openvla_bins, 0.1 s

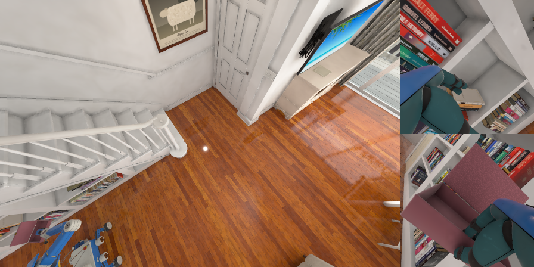R -1701 1067 1467, -36 37 86, -93 -22 -30, 0, tips 15 33 124, 21 47 125, 2 49 124. L -2048 1136 1227, 2 38 92, 56 76 -33, 96, tips 15 12 123, 21 -106 124, 4 -106 125. Base. Camera 1930, -5 -43 -90

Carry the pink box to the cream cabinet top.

128 128 115 127 125 118 0 128 128 128 128 128 128 128 128 128 125 128 122 128 128 128 255 128 128 128 128 128 128 128 128 128 128 128 128
